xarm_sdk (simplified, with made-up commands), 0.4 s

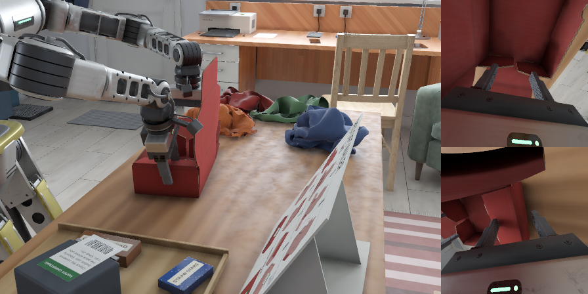R 444 -89 73, 12 33 -93, -11 -93 -35, 70. L 465 143 84, -1 0 -100, -99 17 1, 68. Base. Camera 579 -1168 534, -2 93 -35, 100 2 1
right.set_servo_cartesian([443.9, -89.5, 73.2, -159.6, -4.5, -8.6])
right.set_gripper_position(538)
left.set_servo_cartesian([465.0, 142.9, 84.5, 179.5, 0.2, -99.7])
left.set_gripper_position(526)
base.move(0.0, 0.0, 0.0)

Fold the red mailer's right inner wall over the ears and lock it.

right.set_servo_cartesian([443.5, -79.6, 46.8, -171.3, -16.7, -9.3])
right.set_gripper_position(413)
left.set_servo_cartesian([464.7, 144.2, 70.6, 178.3, 0.3, -99.5])
left.set_gripper_position(534)
base.move(0.0, -0.1, 0.0)
